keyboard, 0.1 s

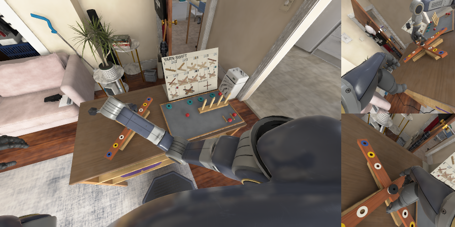R -228 547 334, 1 99 -11, -10 11 99, 71, tips 15 -12 123, 16 105 124, 6 44 79, -10 40 66, -21 39 60. L -557 426 108, 21 91 35, -48 41 -78, 56, tips 15 -11 125, 21 -82 126, 4 -82 125, -13 -83 122, -27 -84 109. Base. Head -19 56. Camera 671, 0 83 56, 100 0 0

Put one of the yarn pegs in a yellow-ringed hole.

R> middle 0 -1 -1
